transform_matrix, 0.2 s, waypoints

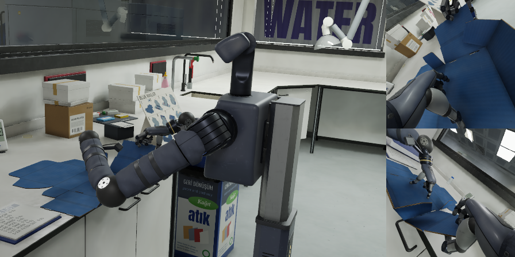R 501 -188 90, 36 23 -90, 75 51 43, 28, tips 16 17 107, 16 76 108, 6 44 75, -10 40 66, -21 39 60. L 573 42 13, 2 -2 -100, -41 91 -3, 74, tips 15 17 120, 15 -102 124, 6 -44 75, -10 -40 66, -22 -39 60. Base. Camera -349 1374 622, 37 -90 -23, -92 -39 6
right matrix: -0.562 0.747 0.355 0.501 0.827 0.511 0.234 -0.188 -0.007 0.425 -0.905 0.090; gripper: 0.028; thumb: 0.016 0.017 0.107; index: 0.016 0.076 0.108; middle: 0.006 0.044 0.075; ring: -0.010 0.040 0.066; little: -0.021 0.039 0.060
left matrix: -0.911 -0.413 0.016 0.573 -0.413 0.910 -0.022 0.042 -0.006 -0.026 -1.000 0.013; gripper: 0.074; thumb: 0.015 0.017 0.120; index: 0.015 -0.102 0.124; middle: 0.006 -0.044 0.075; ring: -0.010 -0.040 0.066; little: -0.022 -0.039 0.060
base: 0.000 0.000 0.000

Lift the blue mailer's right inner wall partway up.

right matrix: -0.718 0.637 0.281 0.497 0.696 0.656 0.293 -0.116 0.003 0.406 -0.914 0.130; gripper: 0.026; thumb: 0.016 0.017 0.106; index: 0.016 0.077 0.108; ring: -0.009 0.040 0.066
left matrix: -0.908 -0.419 -0.003 0.571 -0.419 0.908 0.005 0.046 0.001 0.006 -1.000 0.005; gripper: 0.060; thumb: 0.015 0.016 0.120; index: 0.017 -0.091 0.127; ring: -0.010 -0.040 0.067; little: -0.021 -0.039 0.060
